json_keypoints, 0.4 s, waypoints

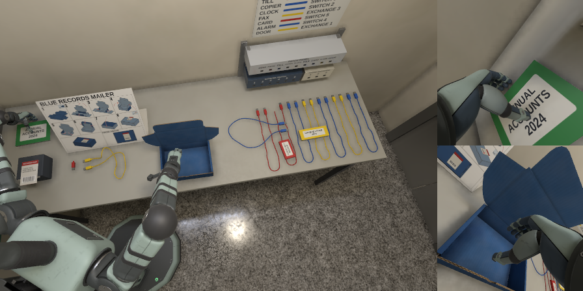R 526 -117 988, 7 3 -100, 90 42 7, 55, tips 13 6 105, 18 73 106, 3 74 105, -10 74 102. L 390 692 876, -18 -14 -97, -78 -58 23, 70, tips 13 2 105, 18 -81 106, 3 -80 105, -10 -81 102. Base. Camera 314 -446 2084, 32 16 -94, 45 -90 0
{"right": {"points": [517.5, -120.6, 1108.1, 491.6, -133.3, 985.7, 559.5, -101.4, 991.1], "thumb": [12.8, 5.7, 104.9], "index": [17.7, 73.0, 105.5], "middle": [3.2, 74.0, 105.2], "ring": [-10.4, 73.8, 102.2]}, "left": {"points": [411.9, 707.9, 992.5, 354.9, 665.5, 885.8, 425.4, 717.5, 865.4], "thumb": [12.8, 2.1, 104.9], "index": [17.6, -80.6, 105.5], "middle": [3.3, -80.5, 105.3], "ring": [-10.1, -81.2, 101.8]}, "base": [0.0, 0.0, 0.000]}

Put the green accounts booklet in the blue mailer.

{"right": {"points": [517.5, -120.6, 1108.1, 491.5, -133.2, 985.7, 559.6, -101.3, 991.1], "thumb": [12.9, 5.3, 104.9], "index": [17.6, 73.3, 105.5], "middle": [3.2, 73.6, 104.4], "ring": [-10.4, 73.7, 102.2]}, "left": {"points": [387.7, 683.3, 989.6, 330.9, 640.9, 882.9, 401.2, 692.8, 862.5], "thumb": [12.9, 2.0, 104.9], "index": [17.6, -80.8, 105.5], "middle": [3.4, -80.7, 105.3], "ring": [-10.1, -81.4, 101.8]}, "base": [0.0, -0.1, 0.000]}
